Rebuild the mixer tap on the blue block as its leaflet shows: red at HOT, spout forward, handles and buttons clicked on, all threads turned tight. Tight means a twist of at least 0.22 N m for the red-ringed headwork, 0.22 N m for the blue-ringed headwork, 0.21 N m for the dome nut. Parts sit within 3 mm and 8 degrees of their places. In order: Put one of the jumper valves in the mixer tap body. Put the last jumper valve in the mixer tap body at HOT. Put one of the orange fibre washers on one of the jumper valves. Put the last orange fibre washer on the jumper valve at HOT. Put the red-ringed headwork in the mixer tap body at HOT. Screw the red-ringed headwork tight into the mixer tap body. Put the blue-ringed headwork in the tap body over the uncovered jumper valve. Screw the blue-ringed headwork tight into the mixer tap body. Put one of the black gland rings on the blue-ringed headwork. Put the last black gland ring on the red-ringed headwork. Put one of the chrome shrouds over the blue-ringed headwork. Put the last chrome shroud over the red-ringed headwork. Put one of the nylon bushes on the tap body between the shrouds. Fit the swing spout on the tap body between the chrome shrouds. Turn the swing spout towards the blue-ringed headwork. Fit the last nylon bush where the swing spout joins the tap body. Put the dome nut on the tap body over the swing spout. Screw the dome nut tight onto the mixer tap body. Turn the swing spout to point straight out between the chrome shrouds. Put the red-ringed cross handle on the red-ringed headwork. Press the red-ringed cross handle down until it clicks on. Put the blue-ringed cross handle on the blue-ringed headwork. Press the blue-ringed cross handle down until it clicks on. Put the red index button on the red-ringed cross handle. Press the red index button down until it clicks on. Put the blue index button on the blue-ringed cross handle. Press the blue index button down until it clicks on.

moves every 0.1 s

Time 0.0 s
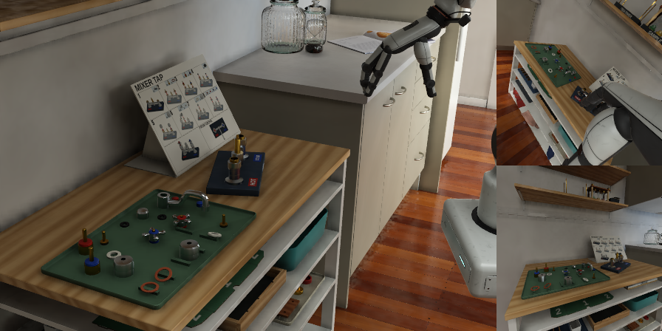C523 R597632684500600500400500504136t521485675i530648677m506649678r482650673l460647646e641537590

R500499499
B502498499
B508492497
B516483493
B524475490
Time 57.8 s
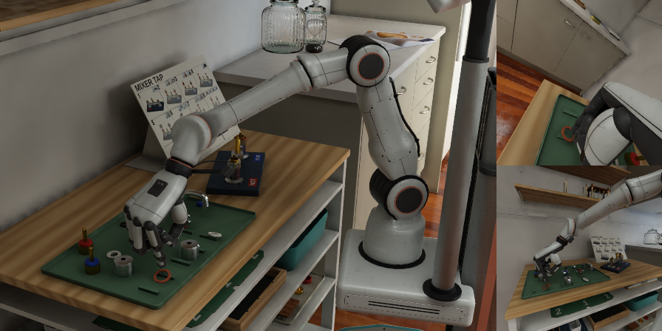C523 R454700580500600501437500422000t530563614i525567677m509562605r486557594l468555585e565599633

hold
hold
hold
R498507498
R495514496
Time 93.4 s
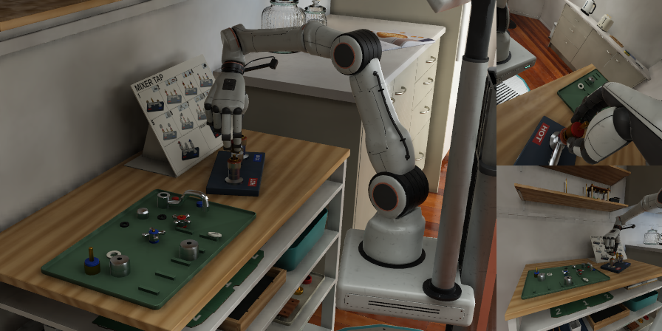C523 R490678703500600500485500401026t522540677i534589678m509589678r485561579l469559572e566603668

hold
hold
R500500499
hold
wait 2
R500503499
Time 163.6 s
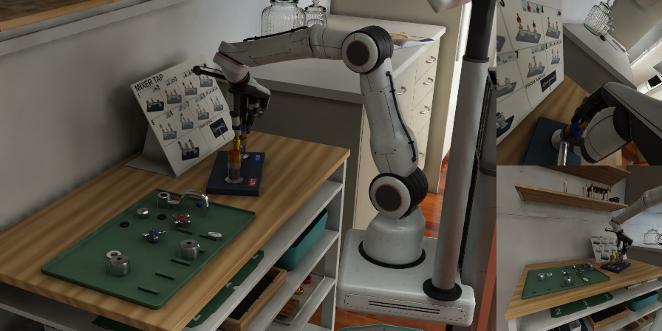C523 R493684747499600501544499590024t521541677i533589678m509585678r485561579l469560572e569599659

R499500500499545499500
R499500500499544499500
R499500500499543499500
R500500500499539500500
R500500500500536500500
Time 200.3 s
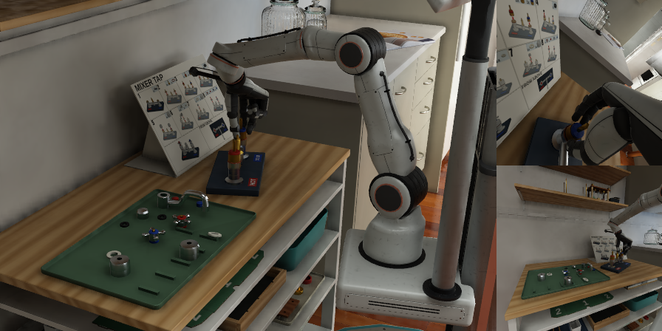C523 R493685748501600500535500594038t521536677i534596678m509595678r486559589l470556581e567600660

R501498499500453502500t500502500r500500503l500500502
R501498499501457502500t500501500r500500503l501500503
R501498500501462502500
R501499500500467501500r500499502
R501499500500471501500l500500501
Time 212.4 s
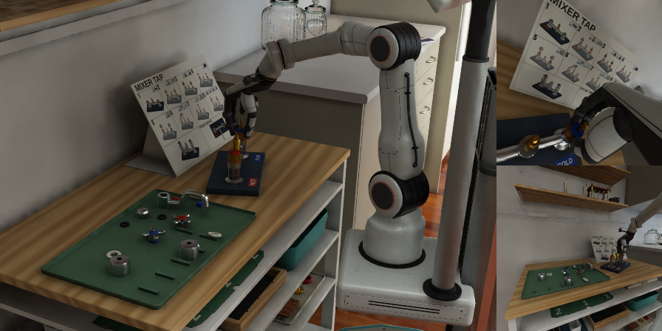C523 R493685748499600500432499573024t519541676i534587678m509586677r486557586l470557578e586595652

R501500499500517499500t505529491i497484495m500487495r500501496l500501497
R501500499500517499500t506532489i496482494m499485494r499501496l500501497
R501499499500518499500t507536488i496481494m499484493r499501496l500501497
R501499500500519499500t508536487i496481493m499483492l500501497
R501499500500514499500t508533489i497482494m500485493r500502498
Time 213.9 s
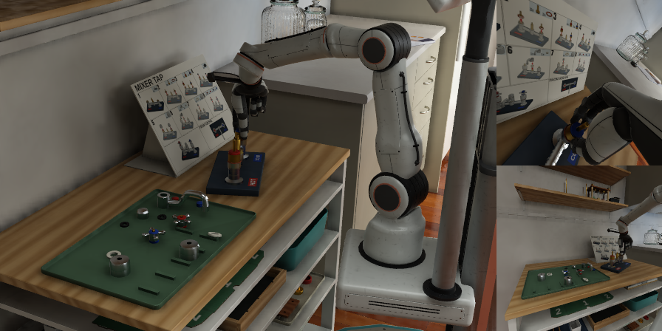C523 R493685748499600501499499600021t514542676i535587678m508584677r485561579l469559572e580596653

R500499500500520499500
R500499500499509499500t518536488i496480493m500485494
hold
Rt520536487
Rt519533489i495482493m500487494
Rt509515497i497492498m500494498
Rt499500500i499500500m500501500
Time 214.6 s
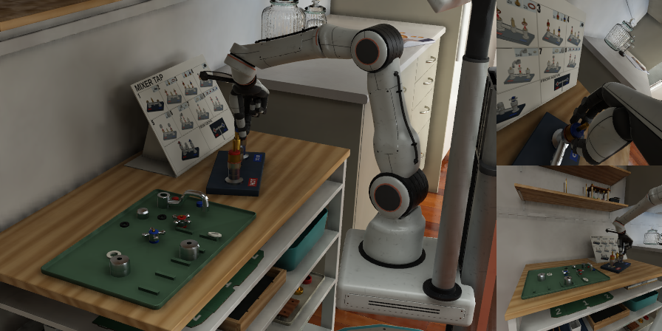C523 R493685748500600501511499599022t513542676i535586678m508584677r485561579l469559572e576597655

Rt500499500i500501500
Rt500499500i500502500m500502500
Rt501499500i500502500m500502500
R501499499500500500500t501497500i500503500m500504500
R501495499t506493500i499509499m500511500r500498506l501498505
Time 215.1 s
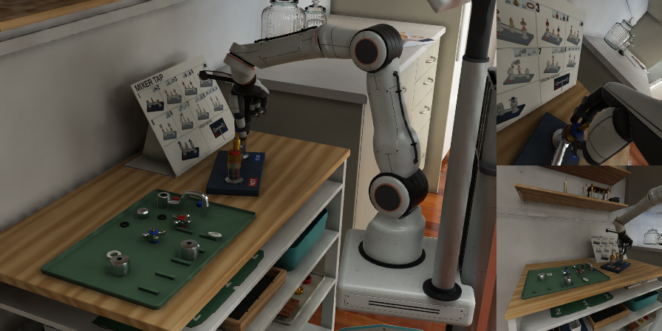C523 R493685748500600500512500599028t512539676i536590679m508588677r485561579l469559572e576597655

R501489499t508495500m501510500r500498505l500498504
R500482500t507499500i499505499m501506500r501497510l500497508
R500477500i499501500r500499506l500499505
R501477500r500499506l501500504
R501480500t501501500l501500502
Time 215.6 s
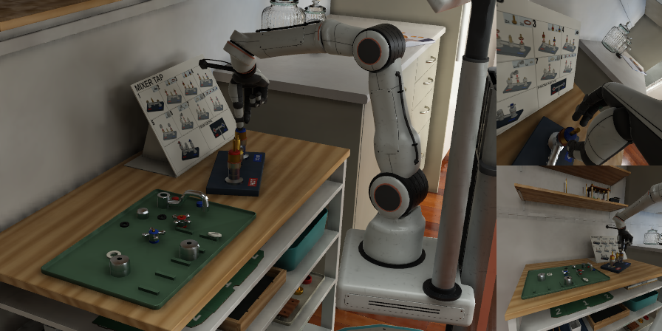C523 R493676748500600501512500599040t520535676i534597678m509597677r486558590l469556581e577596654

R501487500i500499500r500500503l501500502
Rl500500502
Rr500500502l501500502
R500499499
Rl501499501
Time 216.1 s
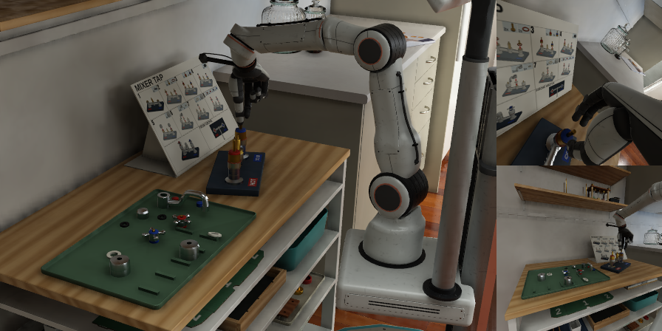C523 R493672748500600500512500599039t521536676i534596678m509597677r486557594l470556584e578596654

Rt500498501i499505501m500498499
Rt500485503i497519504m499483488
Rt500467503i493534503m498470464
Rt501457499i493538499m499471444
Rt501464496i492532495m500484447
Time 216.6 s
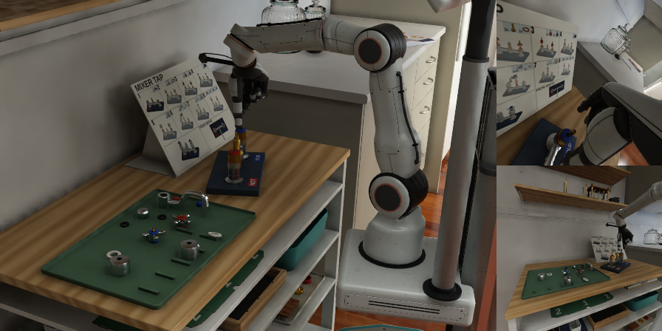C523 R493672748500600500512500599081t521497678i527636680m507563628r486557594l470555584e578596654

Ri494518495m501495468
Rm501497490
Rm501500495
Rt500501500i499498500
R500493498t500506502i499493501
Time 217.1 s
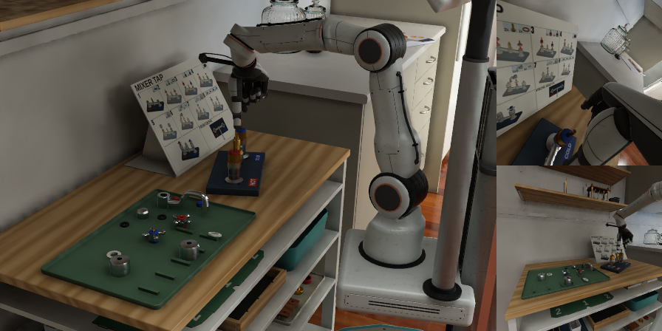C523 R493672748500600500512500599095t522485675i522642678m509562606r486557594l470555584e578596654

R498484496500498500500t500511501i500489500
R492481489500493500500t500515501i500493499
R487487481500487500500
R484492476500483500500t500510500i500494499
R483496475500482501500t500511500i500489500
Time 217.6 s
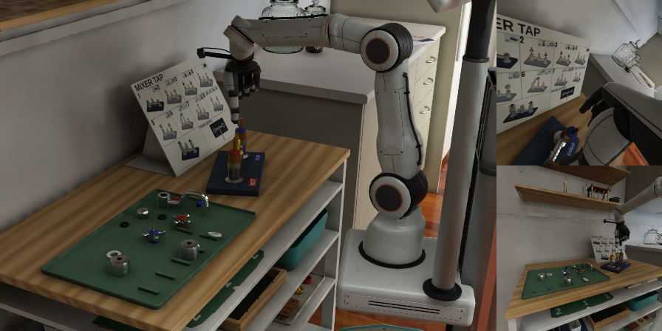C523 R487666739500600501491499600070t522504677i522628678m509562606r486557594l470555584e581595650

R483498475500482501500t500511500i500488500
R484500476499482501500t500510500i500488500
R484501477499482501500t500510500i500489494
R485502477499482501500t500509497i500488487
R485502477500482501500t500509492i502488479
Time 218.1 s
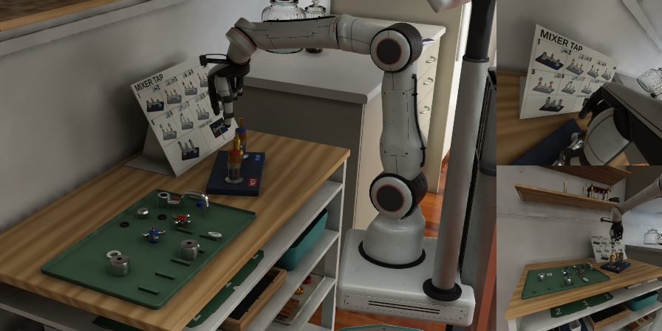C523 R478666726500600501458499591042t522521675i522606668m509562606r486557594l470555584e586594646

R485503478500482501500t500509485i502489485
R486503479499482501500t501507485i502490492
R486503479499482501500t500504491i500497499
R486503480499482501500t501507492i500495500
R486504480499482501500t501511495i500497500
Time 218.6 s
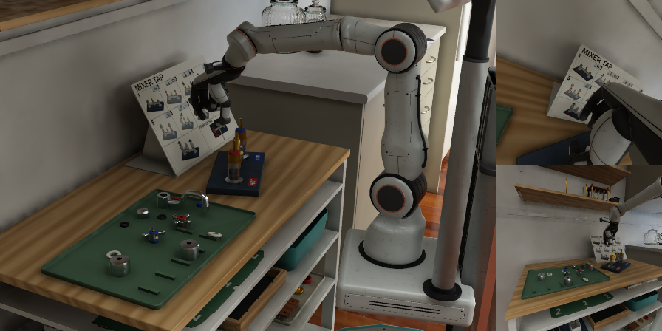C523 R470668714500600501430499571024t523533657i524595657m509562606r486557594l470555584e588594645

R486504480499482501500t500504500i501494498m500500499r500500499l500500499
R486504480499483501500t500496501i500499500m500501500r500499500l500500501
R487504481499483501500t501498499m500501500r500499500
R487505481499482501500m500500501r500500501l500500501
R487505480499482501500t501503498r500501500
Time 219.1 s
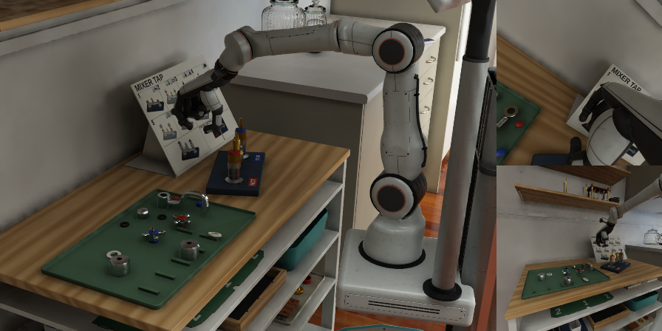C523 R463670703500600501410500544021t524535655i524593657m509562606r486557594l469555585e587594645

R487505481499482501500t500505499i500497499
R487505481499482501500t501515496i502488495m500500497r500501497l501501497
R486506481499482500500t500504500i500500499m500500499r499500500l501500500
R486506481499482500500i499503501m500500501r500500501
R487506481498482501500m500500502
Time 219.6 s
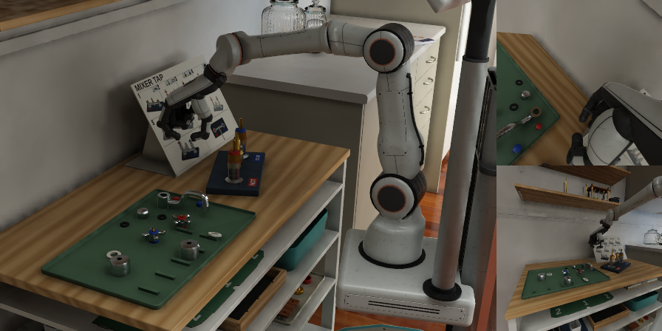C523 R456674692501600501401500511013t524542655i524592656m509562605r486557594l470555585e582595648

R487506481498482501500
R488506481499483501500
R487506481499483500500
R487506481499482500500
R487507481498482500500
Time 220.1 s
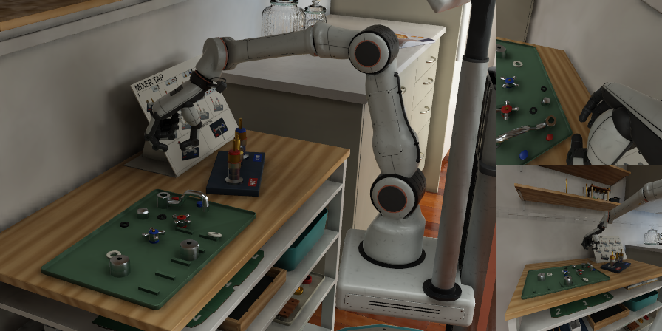C523 R449677682501600501402501478015t524541655i524592656m509562606r486557594l470555585e574597651

R487507481498482501500
R487507481499482501500
R487507481499482500500
R487507480499482500500
R487508481499483500500
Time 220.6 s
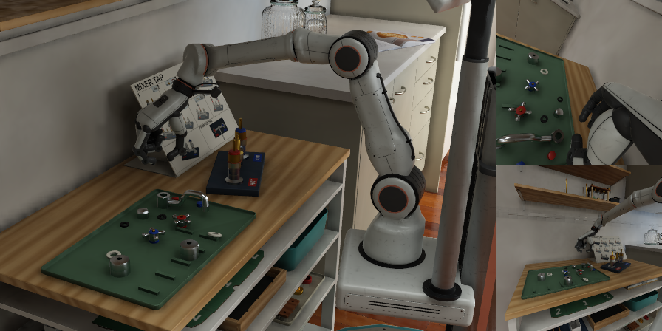C523 R442681671500600501416501446015t524541655i524592656m509562606r486557594l470555585e563601655

R487508481499483500500
R487508480499482500500
R487508481499483501500
R487509480499483501500
R486510480499483500500
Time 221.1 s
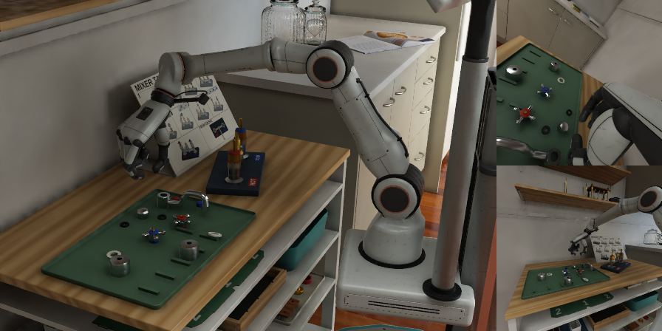C523 R434686660500600501438501421015t524541655i524592656m509562606r486557594l470555585e550608657

R486510481499483500500
R486510480499482500500
R487511480500482500500
R486513479500482500500
R486514479499483500500
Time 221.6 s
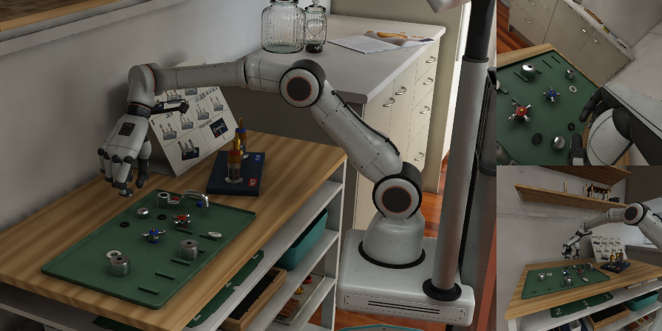C523 R426693648500600501469501405015t524541655i524592656m509562606r486557594l470555585e534620657

R486516479499483500500
R487518481499483500500
R490520485500487500500
R495520493
R499513497499499500500
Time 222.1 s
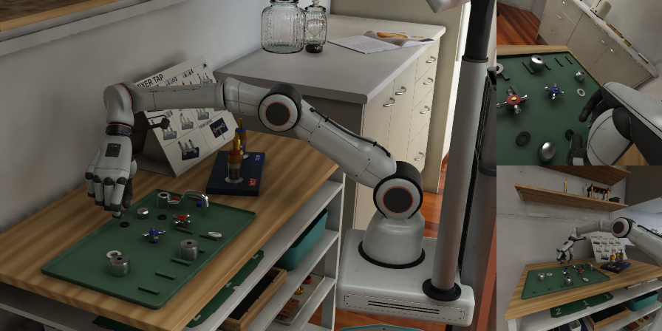C523 R421704640501600501490501401015t524541655i524592656m509562606r486557594l470555585e521635655

R501505500499500500500
hold
hold
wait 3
R501498501
hold
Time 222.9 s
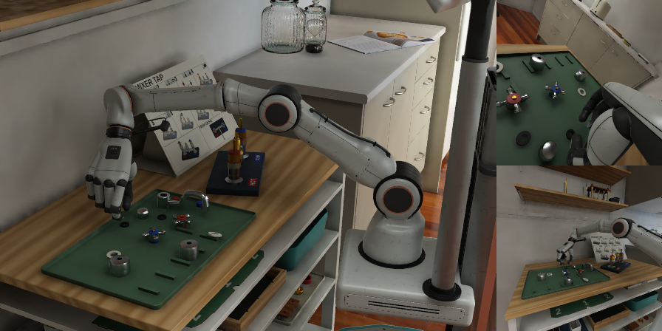C523 R421704640501600500490500401015t524541655i524592656m509562606r486557594l470555585e521636656

hold
hold
R500511500
R499522500
R500524501
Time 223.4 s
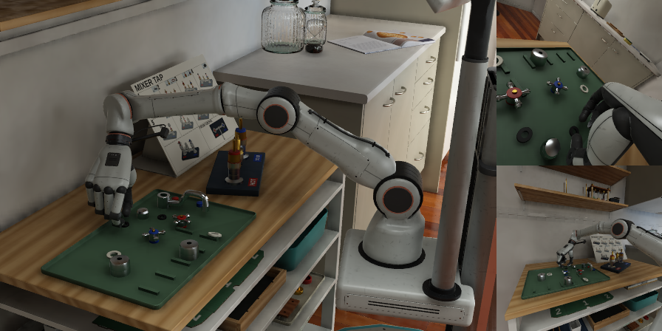C523 R421710640501600500490500401015t524541655i524592656m509562606r486557594l470555585e520637656

R501515501
R501507500
hold
Ri500501501
hold
Rt500506500i500498501
Ri500496501
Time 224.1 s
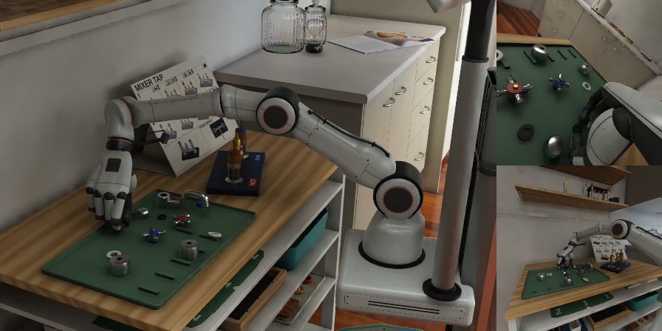C523 R421713640501600500490500401011t524543655i525591656m509562605r486557594l470555585e520637656

hold
Ri500496501
Rt500501500i500495500
Rt500501500
Rt500498500i500500501
Rt500501499i500499500m500500499r500500498l500500499
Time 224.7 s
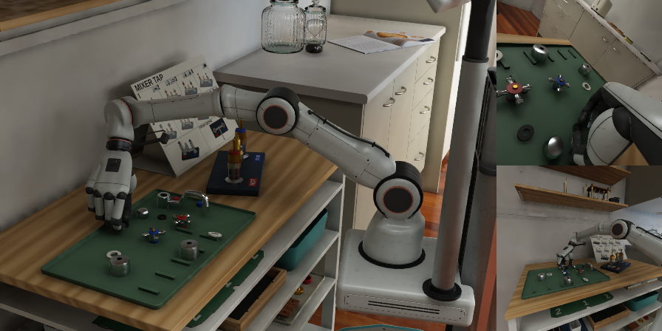C523 R421713640501600500490500401006t524546655i525586656m509562605r486557594l470555585e520637656

R501501502t501503498i501498499m500499495r500500496l501500496
R501497501t501503499r500500496
R501492501t500503499i500496499m500500495r500500496l501501496
R501488500m500500495r500500496l501501496
R501487500r500500496
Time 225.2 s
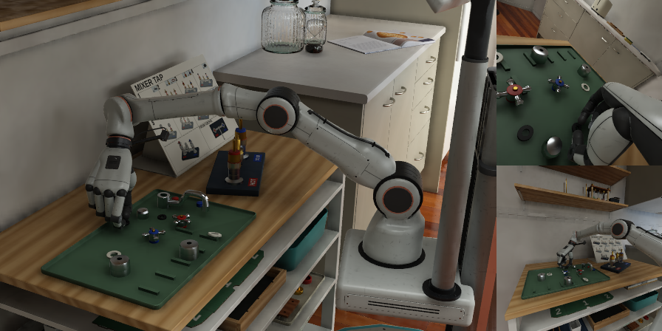C523 R421710641500600500490500401004t524547654i525584656m509561599r486557588l470556580e520637656

R501491500t501503499m500500496r500501496l500501497
Rm500501496r500501496l500501497
Rt500502500i500498500m500502498
Rm500501500r499502499l500501500
R502498501m500500502r499501501l500500501
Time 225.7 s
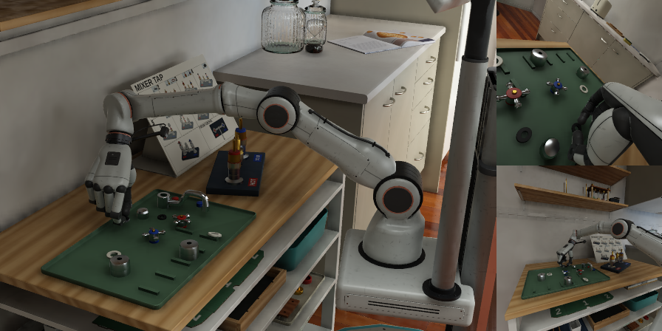C523 R421708640500600500490500401004t524548654i525584657m509562594r486558584l470558576e520637656

R504490504t500503499i500497499
R507481509
R513474518500502500500
R520473527500503500500
R524473534500504500500
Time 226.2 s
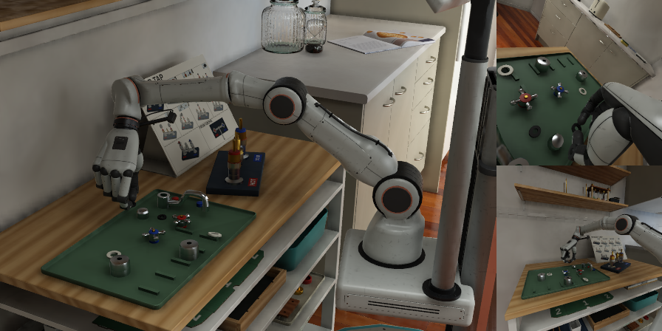C523 R426699648500600500488500401004t524548655i525584657m509562595r486558585l469558577e525630658

R526475536500504500500
R528477538500504499500
R528478538500504499500l501500501
R529479540500505499500t501504499i501496498l501500500
R529481540501505499500m500501499r500501499l501500499
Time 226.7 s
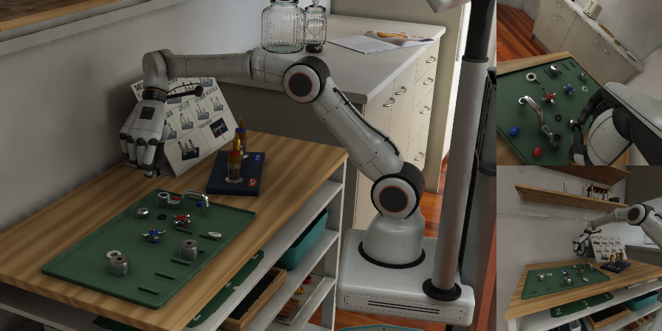C523 R439686669499600500479500402004t524548655i525584657m509562595r486559585l470558577e538619665

R529482540501504499500i501495498m500501498r500501498l500500498
R528483539500504498500m500501497r500501497l500501498
R529484540500505498500
R529485540500505499500t500505498
R530485541500505499500
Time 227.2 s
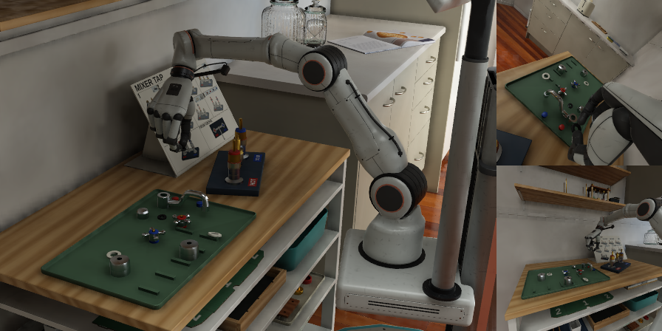C523 R454677691500600500471500404004t524548655i525584657m509563592r486560582l469559575e548614671

R530486542501505499500
R529487540501505499500
R529487541501505499500
R529489541500504499500
R530491541500504499500
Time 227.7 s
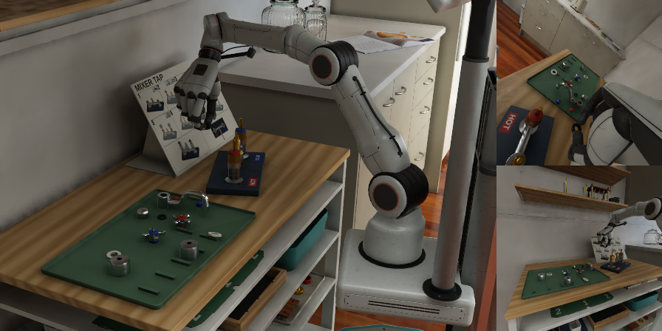C523 R469670714499600500462500407004t524548655i525584657m509563592r486560582l469559575e554613678

R530492542501504499500
R530492542501504499500
R530495541500504499500
R530498541500504498500
R527502537500504499500
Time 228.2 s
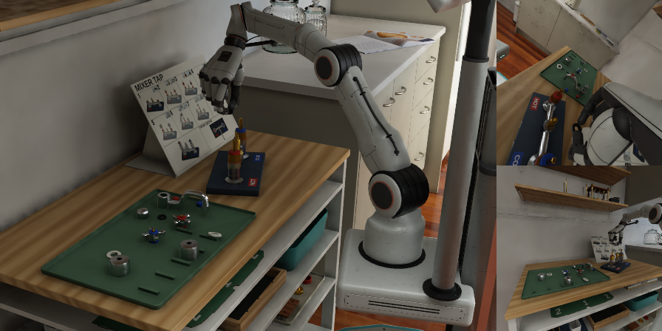C523 R485667738500600500455500411004t524548655i525584657m509563592r486560582l469559575e558618689

R522507530501503499500
R515512520501502499500
R508514511
R504510504t501504498i501496498
Rt500503498i500497498m500500501r500500501l501499501
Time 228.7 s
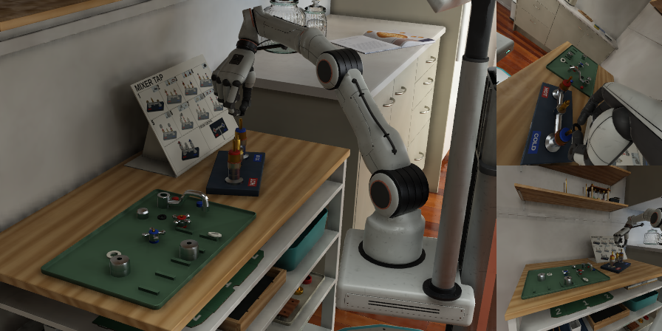C523 R492673748501600500452500412004t524548655i526584657m509563592r486560582l469559575e560621695

Rm500499502r500500502l501499502
Rm500499503
Rr500499502
hold
R500499498
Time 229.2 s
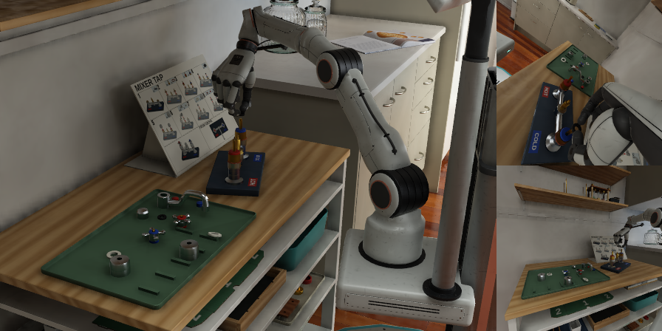C523 R492673748501600500452501412004t524547655i525584657m509562595r486558585l470558577e560621695

hold
hold
hold
R501504498m500500502l501499501
R501509497
R500510498
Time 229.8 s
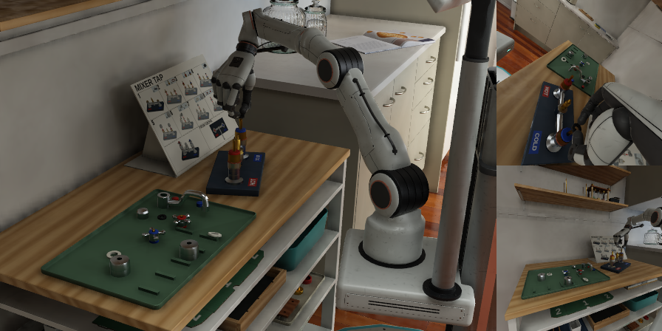C523 R492675748501600500452501412004t524547655i525584657m509562597r486558585l470557577e560620694

R501510499
R501513499
R501518499
R500516499
R501511499
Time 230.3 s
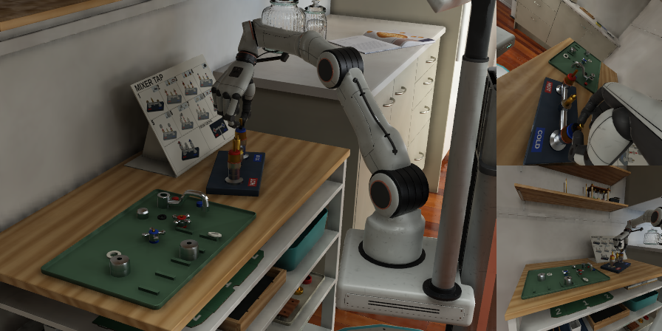C523 R492683748501600500452501412004t524547654i525584656m509562597r486558585l470557577e560620694

hold
R501500499
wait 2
Rt501503499i500498499
Rt500501500i500499500
Rt500499500i500501500
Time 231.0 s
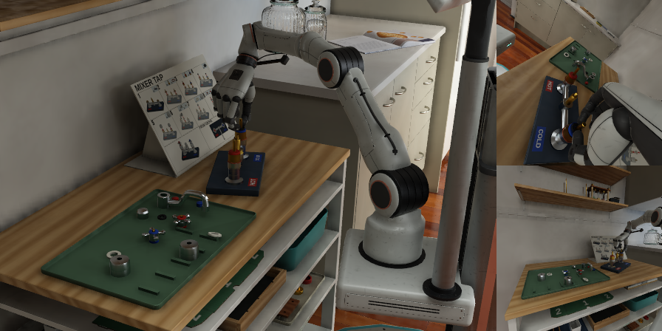C523 R492684748501600500452501412004t524547654i525584656m509562597r486558585l470557577e561620694

R500498499t500498500i500502500
R500490499t500497500i500503500
R501482498t500494500i499506500m500500503r500500503l500500502
R501485499t500496500i499506500r500498504l500499502
Rm500500506r500499506l500499502
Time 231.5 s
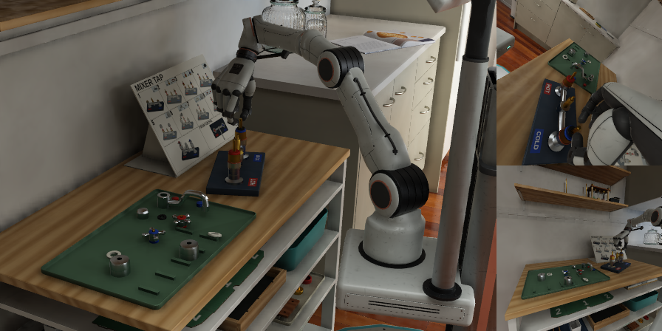C523 R492679748500600501452501412012t524542654i525590656m509562599r486558588l470556579e561620693

Rt501499500m500499505r500499504l500500502
Rm500500503r500500503l500500502
Rt501500500i500501500m499500502r500500502l501500502
Rt518509503i500508504m499499507r500500503l501500502
Rt550533498i496551511m498511542r499498522l500499511
